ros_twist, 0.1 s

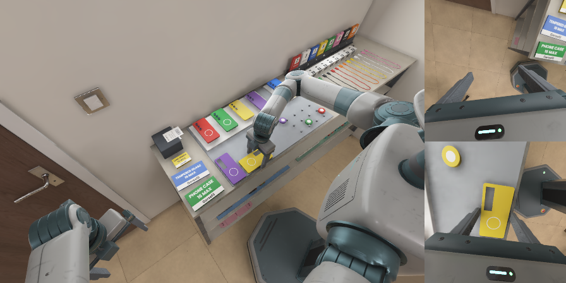R 423 -109 24, 0 0 -100, -94 34 0, 87. L 541 482 252, 0 0 -100, 0 -100 0, 128. Base. Camera 270 375 866, 38 -43 -82, -81 -59 -6

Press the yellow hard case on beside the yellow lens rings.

right_twist: {linear: {x: 0.000, y: 0.000, z: 0.000}, angular: {x: 0.00, y: 0.00, z: 0.00}}
right_gripper: {position: 0.087}
left_twist: {linear: {x: 0.000, y: 0.000, z: 0.000}, angular: {x: 0.00, y: 0.00, z: 0.00}}
left_gripper: {position: 0.128}
cmd_vel: {linear: {x: 0.000, y: 0.000}, angular: {z: 0.00}}
